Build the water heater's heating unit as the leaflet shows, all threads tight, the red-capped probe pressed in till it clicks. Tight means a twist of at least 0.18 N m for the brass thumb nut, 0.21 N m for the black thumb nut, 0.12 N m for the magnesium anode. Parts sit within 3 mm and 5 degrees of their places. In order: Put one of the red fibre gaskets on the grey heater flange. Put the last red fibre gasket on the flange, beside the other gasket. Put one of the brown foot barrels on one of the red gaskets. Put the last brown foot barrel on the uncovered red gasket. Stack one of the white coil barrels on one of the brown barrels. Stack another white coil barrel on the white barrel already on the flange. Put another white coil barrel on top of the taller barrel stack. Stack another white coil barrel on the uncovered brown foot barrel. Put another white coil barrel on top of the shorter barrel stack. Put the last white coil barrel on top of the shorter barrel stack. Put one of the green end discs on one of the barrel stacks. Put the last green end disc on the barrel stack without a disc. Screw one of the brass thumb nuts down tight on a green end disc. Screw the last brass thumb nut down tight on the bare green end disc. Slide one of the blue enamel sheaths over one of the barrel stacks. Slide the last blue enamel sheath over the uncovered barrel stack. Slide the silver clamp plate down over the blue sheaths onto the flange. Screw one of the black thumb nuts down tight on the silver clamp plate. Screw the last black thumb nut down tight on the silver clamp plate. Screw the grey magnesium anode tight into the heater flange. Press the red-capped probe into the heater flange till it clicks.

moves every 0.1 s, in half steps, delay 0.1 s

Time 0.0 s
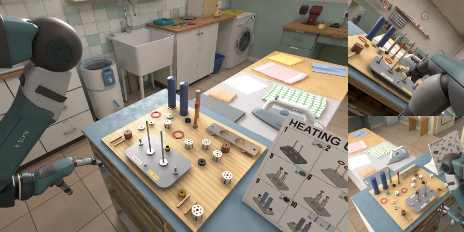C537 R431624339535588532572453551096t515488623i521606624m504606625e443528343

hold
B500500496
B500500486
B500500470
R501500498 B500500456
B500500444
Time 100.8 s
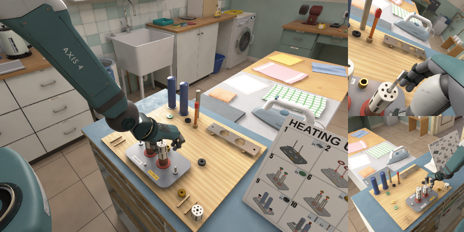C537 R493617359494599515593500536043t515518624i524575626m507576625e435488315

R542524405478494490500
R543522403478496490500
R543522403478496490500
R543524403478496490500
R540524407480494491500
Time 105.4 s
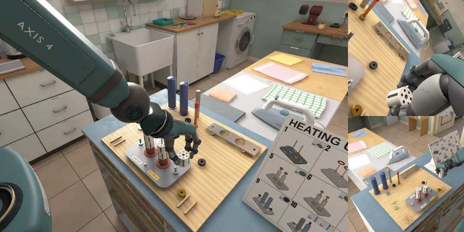C537 R504600341511598486579500561026t514525624i524565626m506566625e424483303

R456472594501474502500
R456482594500474500500
R461494581500478500500
R470502563502484500500
R483504537
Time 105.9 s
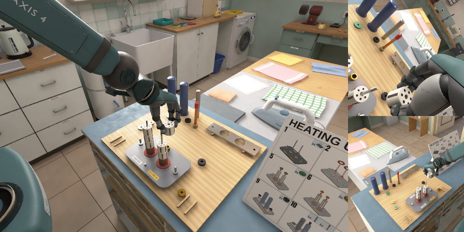C537 R494593363514598488564500577026t514525624i524565626m506566625e419482305

hold
hold
hold
hold
hold
R486506499500498500500
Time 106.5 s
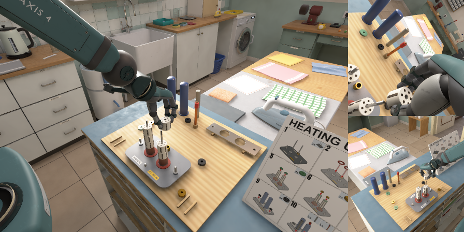C537 R492593367514599490561500579026t514525624i524565626m506566625e419482306

R474510498500496500500
R478510499500496500500
R490508500
R498506501
R500504500
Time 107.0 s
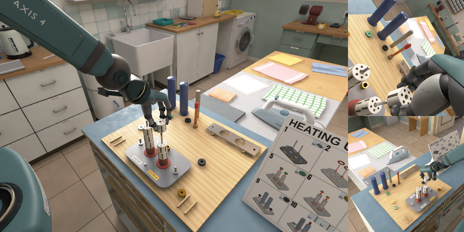C537 R488595367514598490559500580026t514525624i524565626m506566625e418482306

R500504500
R500506500
R502506500
R500504500
Rt503514496i498491497m500495498
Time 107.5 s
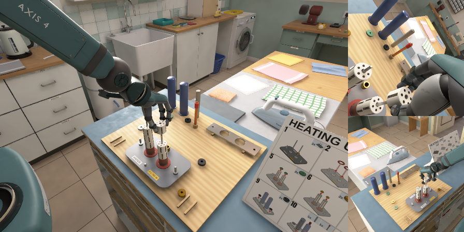C537 R488597367514598490559500580026t514525624i524565626m506566625e419482306

R500500500
hold
hold
R500530500
R500560500
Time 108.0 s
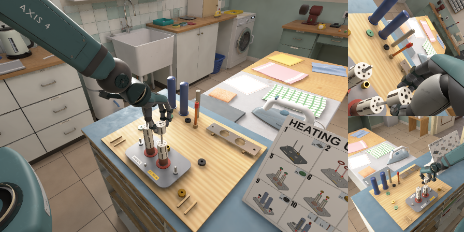C537 R488597367514598490559500580026t515525624i524565626m506566625e420482307

R500566500
R500550500t501510498i499493498m500497499
R499526498t500504500i500498500m500499500
R500512500t500499500i500501500m500501500
R500504500t500497500i500503500m500503500
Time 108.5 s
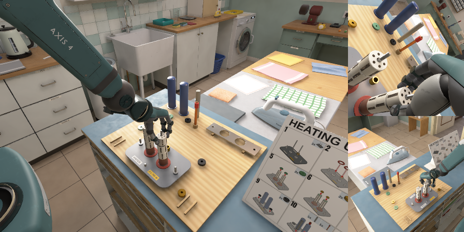C537 R488610367514598490560500580027t515524624i524566626m506566625e428485314

Rt500496500i500505500m500505500
Rt501495500i500509500m500507500
Rt500498500i500506500m500505500
hold
R498492501t500499500m500501500
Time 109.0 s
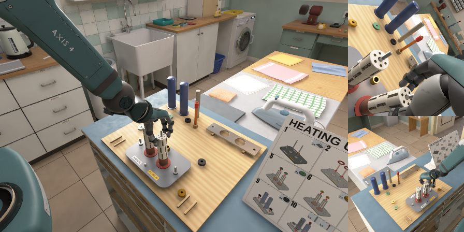C537 R488610367514598490560500580040t515519624i524574626m506573625e429486314

R492468506500498500500m500501500
R482446516500496502500
R457448539501490502500
R437466561503484505500
R429486577503480505500
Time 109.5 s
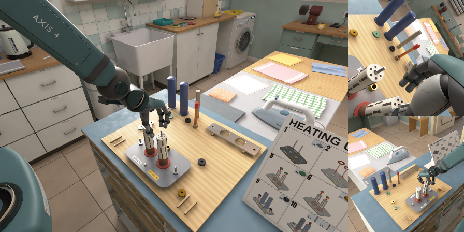C537 R484602371513599491556500583041t515518624i524574626m506575625e422483310

R432500584503480505500
R435516587503482505500
R439530588502484507500
R447548588502486507500
R457562582505490505500
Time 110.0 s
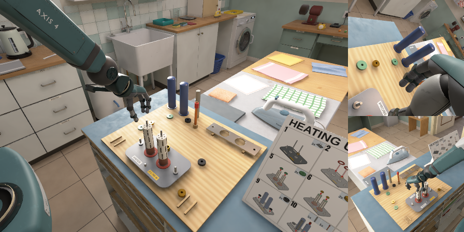C537 R468603391510599495542501591041t515518624i524574626m506575625e421485317

R467576576505494505500
R476584570502496507500
R482590564502500507500
R488588557505500505500
R493572546
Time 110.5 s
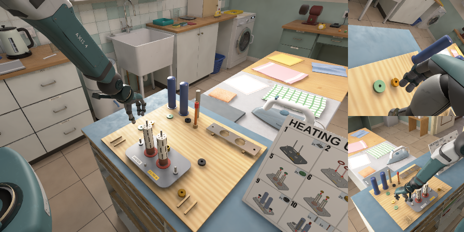C537 R460622410505600497537501593042t515518624i524574626m506575625e428496340

R496554532503500503500
R498528516
hold
R498500500
R499500498500500500500
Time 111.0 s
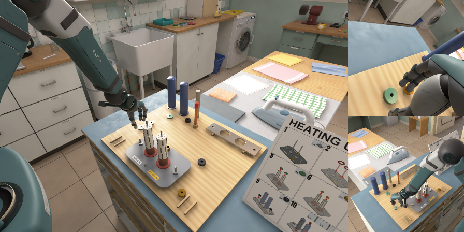C537 R459634418503600499537500593042t515518624i524574626m506575625e432505350

hold
hold
R504514509
R506534524
R506546526
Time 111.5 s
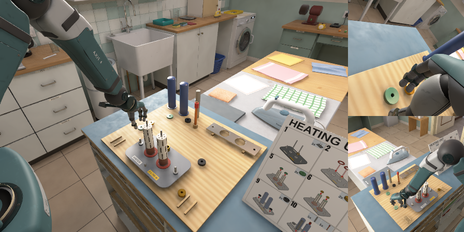C537 R460636419503600499537500593042t515518624i524574626m506575625e432506351

R504542516
R501526504
R500510500
hold
Rt500502500i500498500m500499500
Rt500506500i500494500m500495500
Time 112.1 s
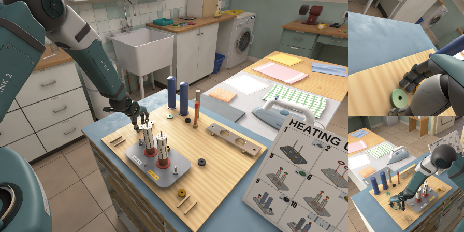C537 R460643422503600499537500593041t515518624i524574626m506575625e434513356

hold
Rt500505500i500494500m500495500
Rt500504500i500493500m500495500
Rt500504500i500493499m500495500
Rt500499500i500492499m500495500
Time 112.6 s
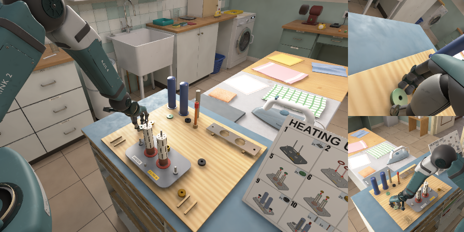C537 R460643422503600499537499593029t515525624i524569626m506569625e434513356

Rt500503499i500497499m500500499
Rt501507498i499497499m500500499
hold
Rt501507499m500499500
Ri499496499m500498500
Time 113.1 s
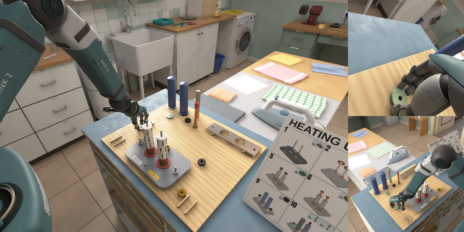C537 R460643422503600499537500593027t515525624i524566626m506567625e434513356

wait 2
R502498499
R502490499
R506472493
R514450485500504500500
R521430472500506500500
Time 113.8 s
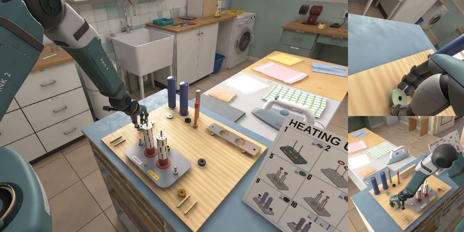C537 R461640421503600499537500593027t515525624i524566626m506567625e434511355

R528416464500508500500
R532410456500510500500
R533408451500512500500
R534412447498512500500
R533414440498512500500
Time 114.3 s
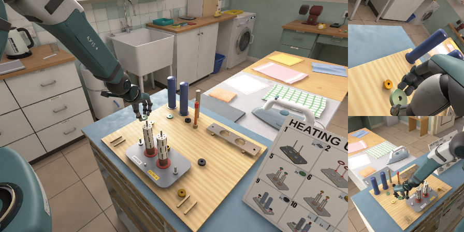C537 R467619412503600499545499589027t515525624i524566626m506567625e430496338

R533420434498514500500
R533424426500516500500
R532434419500516500500
R532442415498518500500
R528466422498516501500
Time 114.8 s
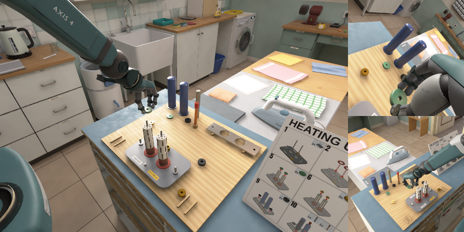C537 R475599394503600499556499583027t515525624i524566626m506567625e423485318

R521498439498512500500
R513514464498508500500
R508510485
R503502495
hold
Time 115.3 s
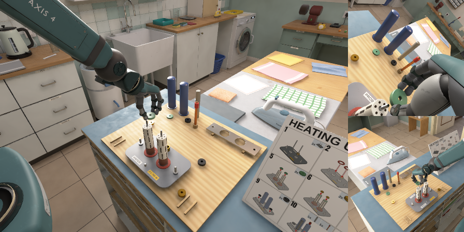C537 R479596382503600498563500577027t515525624i524566626m506567625e420483310

hold
hold
R487504495500498500500
R475510492
R479510493500498500500
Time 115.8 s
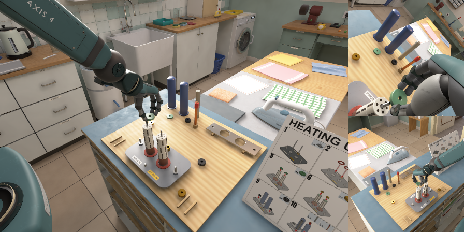C537 R478597381503600498563500578027t515525624i524566626m506567625e419483310

R492508498
R500508500
R500506500
R498506500
R498506500
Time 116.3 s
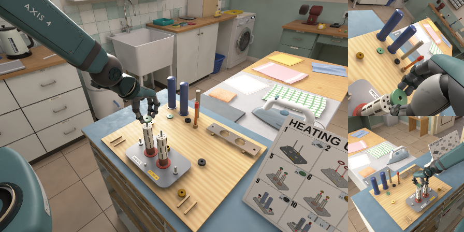C537 R476598380503600498562500578027t515525624i524566626m506567625e419483310

R500506500
R502504500
R500502500
hold
R500500500
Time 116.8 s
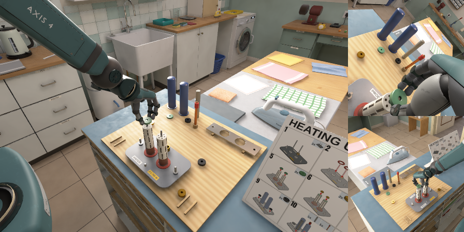C537 R476600380503600498562500578027t515525624i524566626m506567625e420483310

hold
R500502500
R500512500
R500522500
R500522500
R500516500t501505499i500498500
R500510500t500502500i500499500m500499500
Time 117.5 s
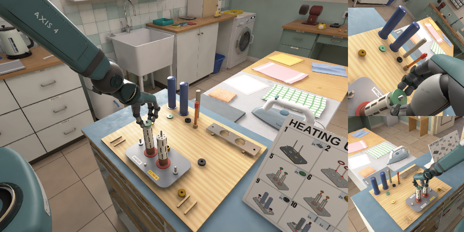C537 R476603380503600498562500578027t515525624i524566626m506567625e422484313

Rt500499500i500501500m500501500
Rt500497500i500503500m500503500
R500500500t500495500i500505500m500506500
Rt500495500i500506500
Rt500498500
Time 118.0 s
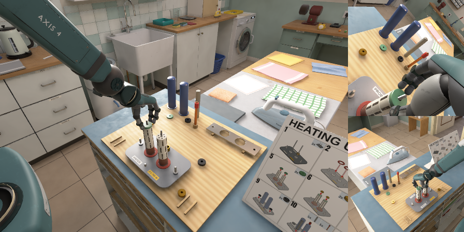C537 R476605380503600498562500578033t515522625i524570626m506570625e423484314

R500496500i500502500
R499468504500498500500m500501500
R496444516500496500500t500499500i500501500m500502500
R488452549500490500500
R486480581500486500500
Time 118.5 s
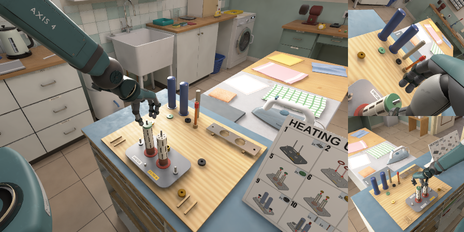C537 R476599381503600498561500579039t515520625i524574626m506574625e420483311

R496514600500486502500
R508538601502490500500
R519552596502492500500
R525558589
R530564586502498500500
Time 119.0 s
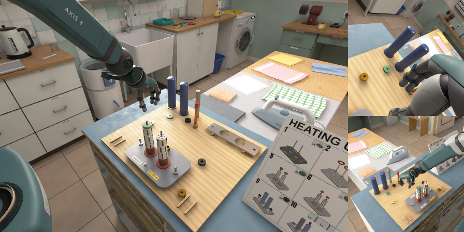C537 R476602405502600498553501585041t515519625i524575626m506575625e427489326

R533566582502498500500
R535570581
R536572577
R537574573
R537574567502500499500
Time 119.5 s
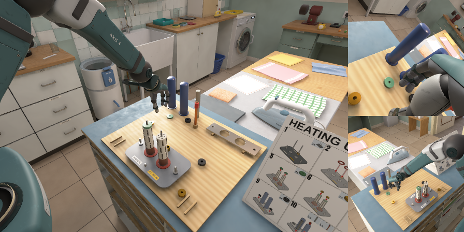C537 R485620426501600498551501586041t515519625i524575626m506575625e439506347

R530562553
R524548537
R514526518
R505510505
hold
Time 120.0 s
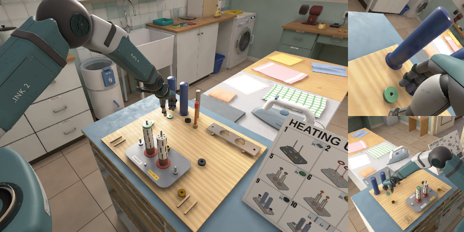C537 R492634438501600498551501586041t515519625i524575626m506575625e445521357

hold
R504520516
R507540529500500500500
R506548524
R503538511
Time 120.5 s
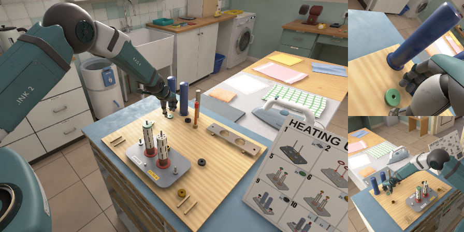C537 R493638441501600499551500586041t515519625i524575626m506575625e446526360

R500520500
hold
R500502500500500500500
Rt500506500i500493500m500495500
hold
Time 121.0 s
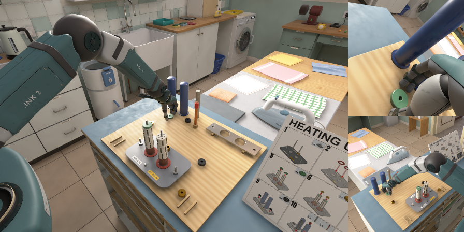C537 R493643443501600499551500586041t515519625i524574626m506575625e447530361

Rt500506500i500493500m500495500
Rt500505500i500492499m500495500
Rt500505500i500493499m500495500
Rt500501500i500498500m500499500
Rt501505499i499497499m500499499
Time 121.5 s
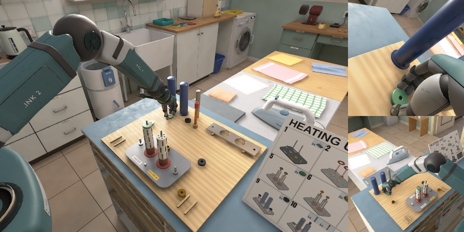C537 R493643443501600499551500586027t515525625i525567626m506568626e447530361

Rm500498499
Rt501508498i499495499m500496499
hold
Rt501507499
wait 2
R500496498
R501486494
R501468480500502500500
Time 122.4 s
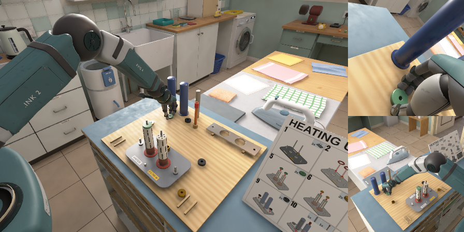C537 R493642443501600499551500586027t515525625i524566626m507567626e447530361

R501452463500504500500
R500438442500506500500
R500432428500506500500
R499428421500508500500
R498428419500508500500
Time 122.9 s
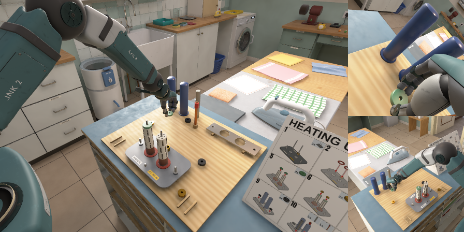C537 R493628429502600500554499584027t515525625i524566626m507567625e445516353

R496430417498508501500
R497432415498508501500
R497434415498508501500
R495436412500510500500
R496438410500512500500
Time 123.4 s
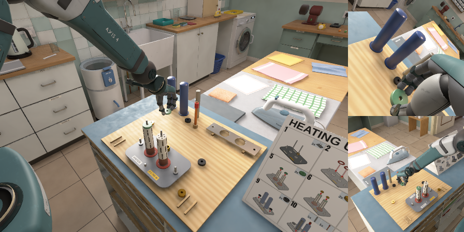C537 R491610408502600499561500580027t515525625i524566626m507567625e438497336

R498442409498512501500
R501448405498514501500
R504456400498516501500
R507468397498518500500
R509480397498518500500
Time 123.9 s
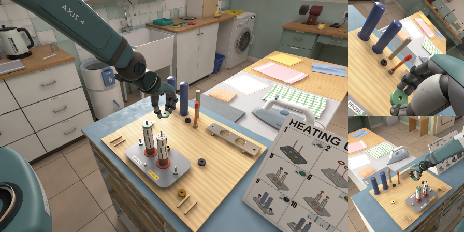C537 R491597384501600499570500571027t515525625i524566626m507567625e427486316

R511494414498516500500
R512502437498514500500
R509504465
R506502485
hold
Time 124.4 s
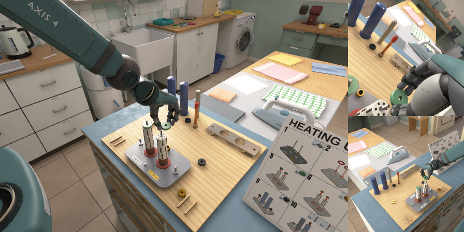C537 R492596367501600499577499563027t515525625i524566626m507567625e421483307

hold
hold
hold
R486504499500498500500
R472510495500496500500
R476510496
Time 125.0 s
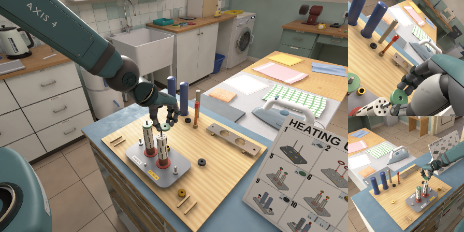C537 R491597367501600499577500564027t515525625i524566626m507567625e421483307

R490508500
hold
R500506500
R500506500
R500506500
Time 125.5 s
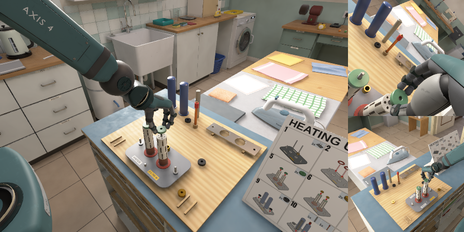C537 R489599366501600499576500565027t515525625i524566626m507567625e421483307

R502504500
R500504500
hold
hold
hold
R500512500
